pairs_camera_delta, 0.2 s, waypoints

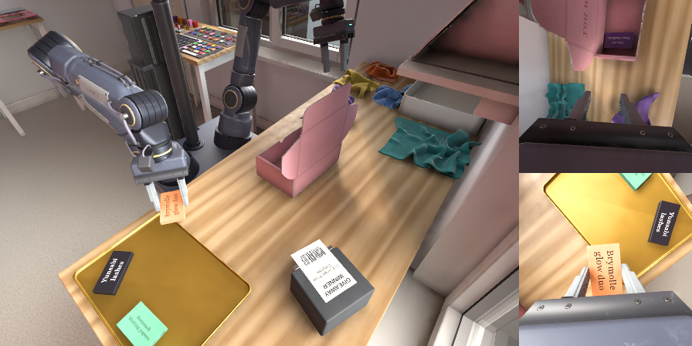R -208 69 666, 9 87 48, -97 18 -15, 54. L 229 -319 854, 15 92 37, -66 -18 73, 50. Base. Camera 606, -3 -73 -68

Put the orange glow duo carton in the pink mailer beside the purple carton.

R: position x=+48 y=-23 z=+18 rotation rx=-0.2 ry=-5.5 rz=-5.1 grip=-2 | L: position x=+1 y=+0 z=+0 rotation rx=+0.2 ry=-0.3 rz=+0.3 | base forward=+0 left=+0 turn_left=+0.0
